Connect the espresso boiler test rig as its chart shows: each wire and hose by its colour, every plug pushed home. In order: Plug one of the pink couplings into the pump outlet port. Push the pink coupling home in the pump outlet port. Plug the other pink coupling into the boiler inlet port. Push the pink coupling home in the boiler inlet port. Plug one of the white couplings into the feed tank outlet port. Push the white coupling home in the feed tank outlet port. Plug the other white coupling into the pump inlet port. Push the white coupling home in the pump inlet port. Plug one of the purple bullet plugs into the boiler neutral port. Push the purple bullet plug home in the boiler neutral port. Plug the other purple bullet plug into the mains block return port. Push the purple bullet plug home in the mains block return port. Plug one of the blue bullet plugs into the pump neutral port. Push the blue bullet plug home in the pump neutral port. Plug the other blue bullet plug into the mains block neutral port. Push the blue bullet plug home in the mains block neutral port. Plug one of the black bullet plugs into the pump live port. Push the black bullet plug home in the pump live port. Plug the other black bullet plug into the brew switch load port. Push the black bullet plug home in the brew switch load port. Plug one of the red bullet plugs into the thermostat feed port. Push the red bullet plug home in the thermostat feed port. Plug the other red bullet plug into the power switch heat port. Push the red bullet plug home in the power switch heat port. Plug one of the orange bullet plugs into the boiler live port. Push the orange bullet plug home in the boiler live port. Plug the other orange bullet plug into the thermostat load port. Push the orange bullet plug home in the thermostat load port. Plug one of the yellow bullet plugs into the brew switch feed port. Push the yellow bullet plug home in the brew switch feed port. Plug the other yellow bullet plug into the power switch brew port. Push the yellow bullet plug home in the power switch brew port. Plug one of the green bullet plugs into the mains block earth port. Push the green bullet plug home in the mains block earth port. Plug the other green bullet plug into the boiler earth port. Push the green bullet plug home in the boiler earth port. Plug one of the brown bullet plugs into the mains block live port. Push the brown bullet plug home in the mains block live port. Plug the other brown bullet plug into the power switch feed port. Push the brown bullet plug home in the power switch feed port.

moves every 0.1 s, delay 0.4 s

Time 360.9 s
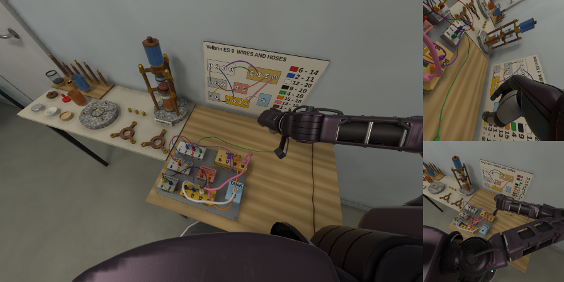C558 R551611334535588532433499574015t512520604i513559606m505537562r492534555l482533550e609550275 E495557

R520540505502520497500
R512543504501520497500e483515530
R507545503501520497500e478519534
R504543502501519497500e477522531
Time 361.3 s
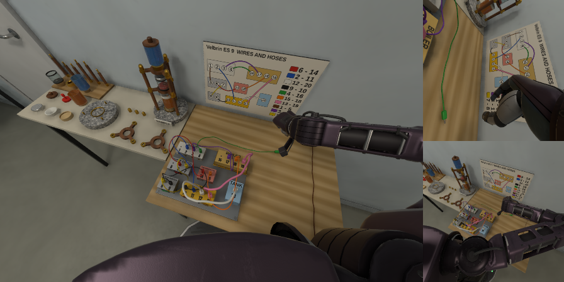C558 R567618336545587522456500590015t512520604i513559606m505537562r492534555l482533550e610553272 E495557

R503541501500518497500e477523527
R502536501500516498500e478523522
R502530501500512498500e482519516
R501524500500507499500e487515510
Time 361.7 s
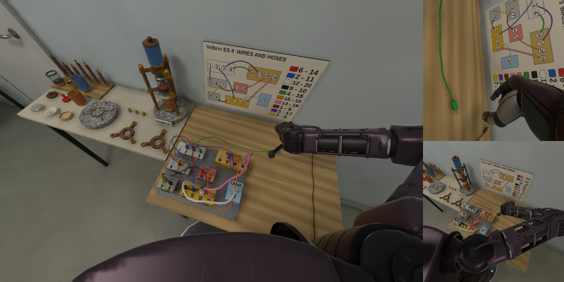C558 R573634337552585510481500598015t512520604i513559606m505537562r492534555l482533550e604559282 E495557

R500516500
R499508499500501500500
hold
hold
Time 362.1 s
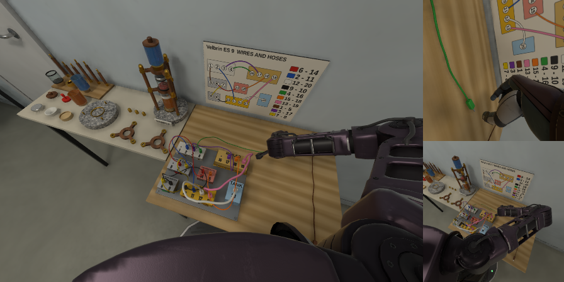C558 R575649338556583499503500600015t512520604i513559606m505537562r492534555l482533550e596567291 E495557

R499505500500499500500
R499510501500497500500
R499514501500496500500
R499513501
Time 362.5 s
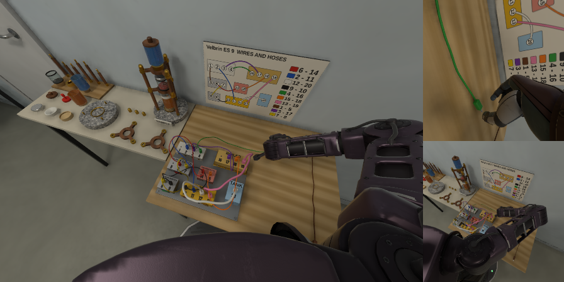C558 R575653338556583497506500600015t512520604i513559606m505537562r492534555l482533550e594570292 E495557

R499512500500498500500
R500509499
hold
R499501499
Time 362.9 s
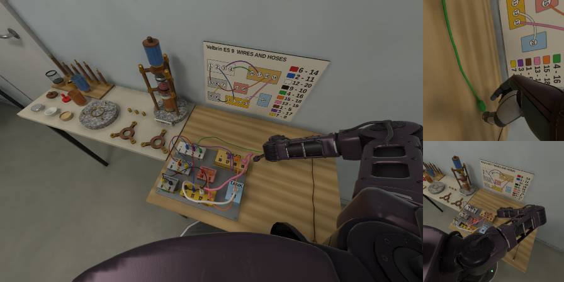C558 R575656338556583499503500600015t512520604i513559606m505537562r492534555l482533550e593572292 E495557

hold
hold
R499500500t500505500i500494500
hold
